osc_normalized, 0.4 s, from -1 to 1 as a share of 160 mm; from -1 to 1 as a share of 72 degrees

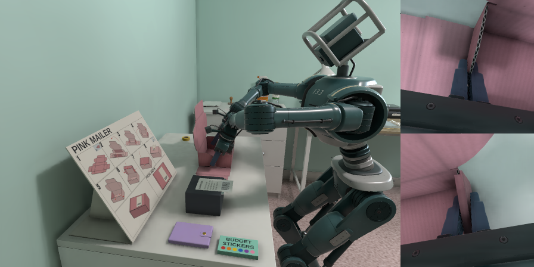R 537 -160 41, 55 5 -83, 1 -100 -5, 12. L 510 60 26, 42 0 -91, -1 -100 0, 3. Base. Camera 379 1068 483, 17 -94 -30, -98 -18 -1

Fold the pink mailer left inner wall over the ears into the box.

[-0.005, 0.005, 0.000, 0.001, 0.006, -0.003, 0.89, 0.000, 0.000, 0.000, 0.000, 0.000, 0.000, 0.46, 0.000, 0.000, 0.000]
